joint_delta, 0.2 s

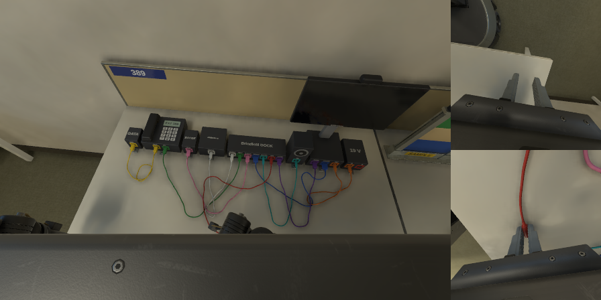R joints 0 11 -66 98 3 -98 156, 213 -63 14, -1 -18 -98, 100 -5 0, 10. L joints -31 70 -14 106 -47 -28 81, 198 531 76, 0 0 -100, 18 98 1, 30. Torso joints 900. Base. Head 0 60. Camera 117 1 829, 50 0 -87, 0 -100 0

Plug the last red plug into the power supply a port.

R500500500500500501500490 L500500500500500500500500 E500499
